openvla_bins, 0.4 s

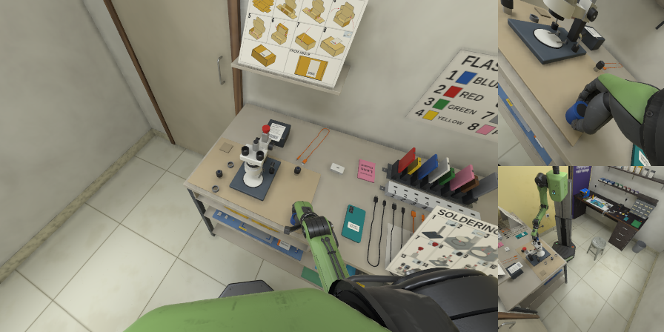R 192 212 808, 0 58 82, 7 -81 58, 32, tips 15 23 124, 24 70 125, 6 70 125, -10 41 58. Base. Camera 822, 0 -58 -82

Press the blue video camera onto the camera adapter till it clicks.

126 115 115 128 128 128 45 128 128 128 128 128 128 128 128 128 128 129 127 128 128 128
